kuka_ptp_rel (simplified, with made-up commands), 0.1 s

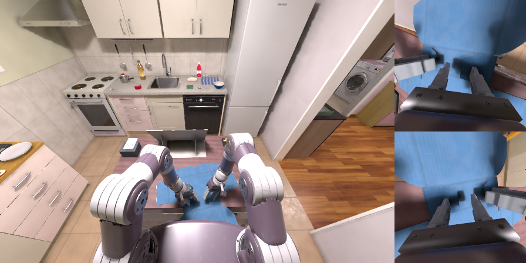R joints -5 54 30 91 46 34 -56, 326 -75 915, -35 37 -86, -19 87 45, 49. L joints -11 31 68 76 74 32 -54, 306 24 915, -16 -48 -86, -18 87 -46, 49. Torso joints 872. Base. Camera 18 0 1753, 73 0 -69, -1 -100 0

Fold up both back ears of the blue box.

R: PTP_REL {A1 -0.41, A2 -0.37, A3 0.46, A4 0.30, A5 1.73, A6 -0.37, A7 0.25}
R: GRIP(50.2)
L: PTP_REL {A1 0.87, A2 0.64, A3 -0.71, A4 -0.17, A5 -2.02, A6 0.54, A7 -0.32}
L: GRIP(50.0)
